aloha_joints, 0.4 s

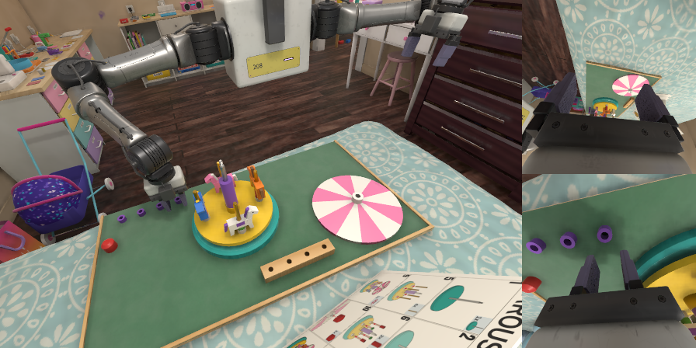R joints 91 79 -111 110 84 -72 31, 416 -462 52, -1 0 -100, -1 100 0, 35. L joints 86 70 -64 118 108 -99 -35, 419 321 290, 1 -24 -97, 100 4 0, 94. Torso joints 168. Base. Camera 926 -345 542, -70 20 -68, 36 93 -9
[1.496, 1.214, -1.121, 2.062, 1.883, -1.723, -0.619, 1.00, 1.597, 1.381, -1.941, 1.914, 1.460, -1.250, 0.544, 0.38, 0.168, 0.000, 0.000, 0.000]

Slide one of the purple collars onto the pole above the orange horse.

[1.496, 1.215, -1.121, 2.063, 1.884, -1.723, -0.619, 1.00, 1.587, 1.396, -1.944, 1.934, 1.445, -1.242, 0.553, 0.38, 0.168, 0.000, 0.000, 0.000]
